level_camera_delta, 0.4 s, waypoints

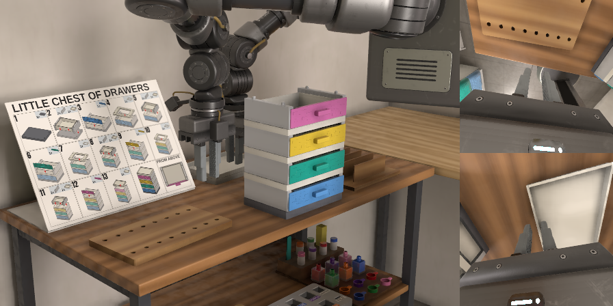R 10 524 1771, 0 100 0, -74 0 68, 19. L -46 424 1329, 0 100 0, 72 0 69, 24. Camera 1361, 0 28 96, 100 0 0

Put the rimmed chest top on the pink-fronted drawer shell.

R500531500500500500500 L500500500
